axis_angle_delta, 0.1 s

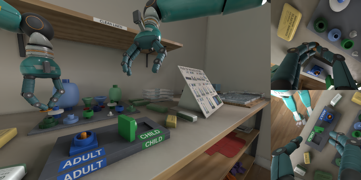R 449 81 217, -41 11 -90, 26 97 0, 73, tips 0 -46 146, 12 45 147, -12 45 147. L 385 382 104, 0 0 -100, 96 -27 0, 0, tips 0 9 145, 12 -8 146, -12 -7 147. Base. Camera 181 24 183, 96 26 -11, 26 -97 0

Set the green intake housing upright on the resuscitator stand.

right position: 0.6 -0.1 -1.8; rotation: 0.29 0.95 -0.16 9.6; gripper: 7.4; thumb: 0.0 -0.1 0.0; index: 0.0 0.0 0.0; middle: 0.0 0.0 0.0
left thumb: 0.0 -0.5 -0.2; index: 0.0 0.3 -0.1; middle: 0.0 0.4 -0.2
base: 0.0 0.0 0.0
